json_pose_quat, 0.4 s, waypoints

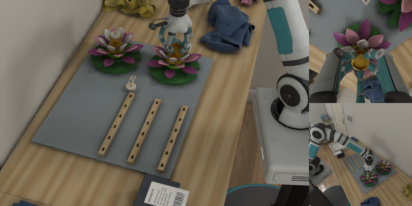R 416 -400 120, -1 0 -100, -45 -89 0, 39, tips 0 -28 145, 26 -9 145, 16 22 145, -16 23 145, -27 -8 145. Base. Camera 479 1027 1246, 0 -71 -71, -100 -3 3
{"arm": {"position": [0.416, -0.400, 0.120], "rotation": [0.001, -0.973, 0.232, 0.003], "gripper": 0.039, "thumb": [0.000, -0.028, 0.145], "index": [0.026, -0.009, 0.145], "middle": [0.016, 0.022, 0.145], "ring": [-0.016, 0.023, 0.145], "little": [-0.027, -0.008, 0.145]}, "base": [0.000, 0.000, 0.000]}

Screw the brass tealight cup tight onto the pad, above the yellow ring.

{"arm": {"position": [0.416, -0.399, 0.119], "rotation": [0.002, -0.917, 0.398, 0.003], "gripper": 0.024, "thumb": [0.000, -0.008, 0.135], "index": [0.000, -0.001, 0.130], "middle": [0.000, 0.000, 0.130], "ring": [-0.002, 0.001, 0.131], "little": [0.000, -0.003, 0.130]}}
